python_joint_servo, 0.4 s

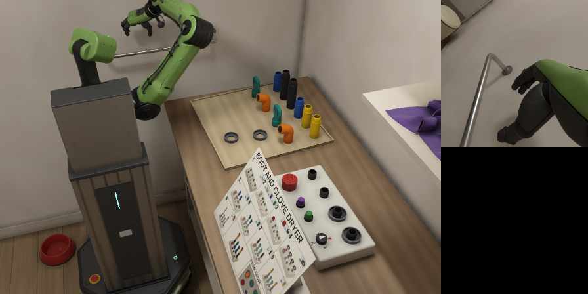R joints 15 144 115 44 97, 415 -216 315, 46 -3 -89, 29 95 12, 74, tips 15 3 124, 23 91 126, 6 91 125, -10 40 66. Torso joints 487. Base. Camera -1296 -60 1187, 72 -21 -67, -29 -96 -2
arm.servo_j([0.270, 2.511, 2.007, 0.771, 1.699])
arm.gripper.move(0.074)
arm.move_thumb(0.015, 0.003, 0.124)
arm.move_index(0.023, 0.091, 0.126)
arm.move_middle(0.006, 0.091, 0.125)
arm.move_ring(-0.010, 0.040, 0.066)
torso.move(0.487)
base.move(0.000, 0.000, 0.000)

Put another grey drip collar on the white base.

arm.servo_j([0.274, 2.509, 2.009, 0.771, 1.700])
base.move(-0.001, 0.000, -0.080)
